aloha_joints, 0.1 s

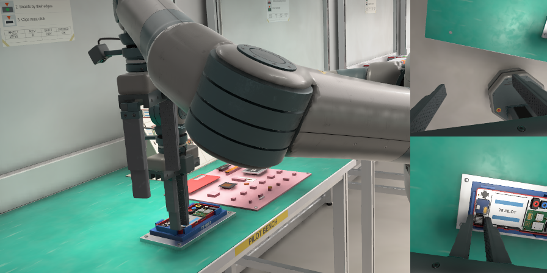R joints 88 13 -87 89 88 -93 95, 612 14 40, 0 0 -100, -34 -94 0, 20. L joints 111 55 -85 108 -71 107 -123, 529 322 246, 0 0 -100, 0 -100 0, 128. Torso joints 587. Camera 233 1052 476, 27 -94 -22, -96 -27 -7
[1.939, 0.955, -1.478, 1.889, -1.236, 1.870, -2.146, 1.00, 1.542, 0.229, -1.514, 1.553, 1.541, -1.620, 1.665, 0.16, 0.587]

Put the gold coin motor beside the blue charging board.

[1.940, 0.955, -1.478, 1.890, -1.236, 1.870, -2.146, 1.00, 1.556, 0.240, -1.503, 1.567, 1.556, -1.634, 1.668, 0.16, 0.587]
